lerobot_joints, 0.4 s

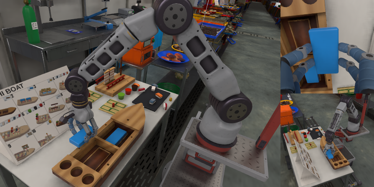R joints 57 39 98 -1 44 37, 577 -493 940, -1 0 -100, -6 -100 0, 50, tips 18 -37 146, 18 29 145, -18 31 146, -18 -35 146. Torso joints 448. Base. Camera 990 -52 1507, -77 -37 -52, -48 87 10
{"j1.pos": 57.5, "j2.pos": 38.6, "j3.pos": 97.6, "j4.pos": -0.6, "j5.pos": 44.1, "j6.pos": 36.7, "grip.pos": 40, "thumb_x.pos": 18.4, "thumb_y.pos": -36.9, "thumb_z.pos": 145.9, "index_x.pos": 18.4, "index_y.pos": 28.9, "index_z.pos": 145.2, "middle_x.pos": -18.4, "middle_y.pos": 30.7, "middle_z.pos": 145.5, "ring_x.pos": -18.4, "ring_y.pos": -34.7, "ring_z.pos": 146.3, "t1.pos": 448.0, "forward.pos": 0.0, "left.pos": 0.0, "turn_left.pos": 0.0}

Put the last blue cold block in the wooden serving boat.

{"j1.pos": 52.0, "j2.pos": 33.9, "j3.pos": 107.6, "j4.pos": -0.4, "j5.pos": 38.7, "j6.pos": 38.2, "grip.pos": 28, "thumb_x.pos": 18.4, "thumb_y.pos": -26.8, "thumb_z.pos": 144.4, "index_x.pos": 18.4, "index_y.pos": 10.4, "index_z.pos": 139.7, "middle_x.pos": -18.4, "middle_y.pos": 10.0, "middle_z.pos": 140.0, "ring_x.pos": -18.4, "ring_y.pos": -9.7, "ring_z.pos": 139.6, "t1.pos": 448.0, "forward.pos": 0.1, "left.pos": 0.0, "turn_left.pos": 0.0}
